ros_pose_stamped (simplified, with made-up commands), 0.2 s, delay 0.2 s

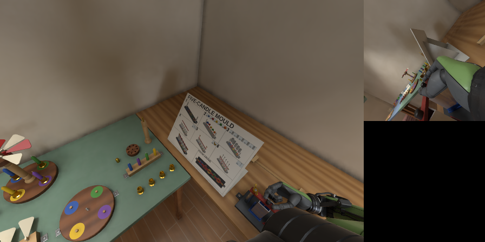R 179 -386 909, -4 100 4, 100 4 -2, 10, tips 15 29 124, 15 64 125, 6 44 72, -10 40 65. Base. Camera 126 -31 1468, 67 -27 -69, -37 -93 0
pose: {position: {x: 0.1793, y: -0.3857, z: 0.9095}, orientation: {x: -0.488, y: -0.494, z: -0.493, w: 0.524}}
gripper: {position: 0.0098}
thumb: {thumb_x: 0.0147, thumb_y: 0.0295, thumb_z: 0.1241}
index: {index_x: 0.0151, index_y: 0.0642, index_z: 0.1253}
middle: {middle_x: 0.0065, middle_y: 0.0443, middle_z: 0.0718}
ring: {ring_x: -0.0099, ring_y: 0.0399, ring_z: 0.0653}
base: {forward: 0.0000, left: 0.0000, turn_left: 0.000}

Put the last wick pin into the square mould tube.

pose: {position: {x: 0.1795, y: -0.3865, z: 0.9190}, orientation: {x: -0.487, y: -0.494, z: -0.493, w: 0.524}}
gripper: {position: 0.0099}
thumb: {thumb_x: 0.0146, thumb_y: 0.0294, thumb_z: 0.1240}
index: {index_x: 0.0149, index_y: 0.0641, index_z: 0.1251}
middle: {middle_x: 0.0065, middle_y: 0.0433, middle_z: 0.0739}
ring: {ring_x: -0.0099, ring_y: 0.0399, ring_z: 0.0663}
